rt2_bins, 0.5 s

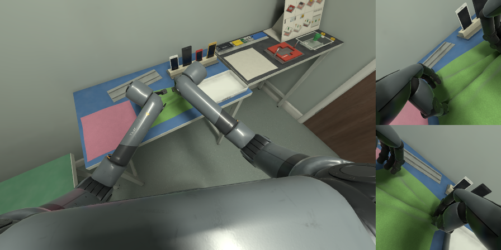R 633 -41 44, 1 0 -100, 94 33 1, 0, tips 20 39 123, 24 52 121, 6 50 120, -13 57 121. L 581 133 39, 1 0 -100, -94 -33 -1, 50, tips 16 -13 123, 27 -80 124, 6 -80 124, -16 -80 121. Base. Camera 117 -9 591, 50 -7 -86, -13 -99 0

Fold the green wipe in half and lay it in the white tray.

0 128 128 112 130 128 128 255 128 128 128 128 128 128 128 128 128 128 128 128 128 128 110 128 128 128 122 128 128 128 128 128 128 128 128 128 128 128 128 128 128 128
